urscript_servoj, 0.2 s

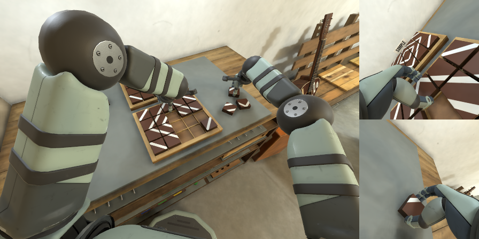R joints 105 3 41 36 42 -20 -35, 731 -157 37, -1 0 -100, 100 -6 -1, 45, tips 13 10 105, 20 67 105, 5 67 105, -8 34 50. L joints 139 -9 22 99 39 -12 41, 563 143 47, 1 -2 -100, -80 -60 0, 46, tips 13 -10 105, 20 -68 105, 5 -68 105, -9 -36 47. Torso joints 635. Base. Camera 130 12 521, 61 11 -79, 17 -99 0
servoj([1.8349, 0.0438, 0.7186, 0.6210, 0.7318, -0.3528, -0.6063]) # right
rq_move(112) # right
set_thumb([0.013, 0.010, 0.105]) # right
set_index([0.020, 0.067, 0.105]) # right
set_middle([0.005, 0.067, 0.105]) # right
set_ring([-0.008, 0.034, 0.050]) # right
servoj([2.4181, -0.1547, 0.3796, 1.7329, 0.6763, -0.2020, 0.7110]) # left
rq_move(109) # left
set_thumb([0.013, -0.010, 0.105]) # left
set_index([0.020, -0.068, 0.105]) # left
set_middle([0.005, -0.068, 0.105]) # left
set_ring([-0.009, -0.036, 0.047]) # left
set_torso([0.635])
set_base([0.000, 0.000, 0.0000])

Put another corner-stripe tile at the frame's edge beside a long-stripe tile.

servoj([1.8753, 0.0512, 0.7240, 0.6608, 0.7504, -0.3524, -0.6097]) # right
rq_move(158) # right
set_thumb([0.014, 0.026, 0.102]) # right
set_index([0.019, 0.059, 0.104]) # right
set_middle([0.005, 0.059, 0.103]) # right
set_ring([-0.008, 0.034, 0.048]) # right
servoj([2.4159, -0.1614, 0.3779, 1.7298, 0.6806, -0.2058, 0.7093]) # left
rq_move(106) # left
set_thumb([0.013, -0.009, 0.105]) # left
set_index([0.020, -0.069, 0.105]) # left
set_middle([0.005, -0.069, 0.105]) # left
